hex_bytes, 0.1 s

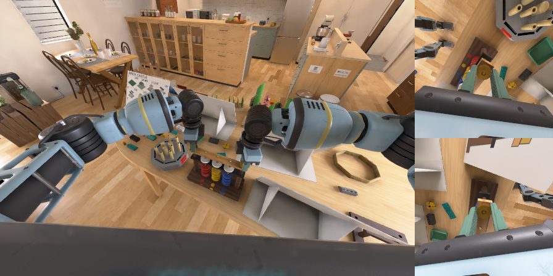R 141 449 304, 0 100 0, -2 0 -100, 29. L -57 447 393, -1 100 0, 8 0 100, 29. Base. Head 3 45. Camera 670, 0 71 70, 100 0 0

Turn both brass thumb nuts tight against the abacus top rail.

8008008007FF806AD3CC98038048038067F4AD3CC5800800800800800
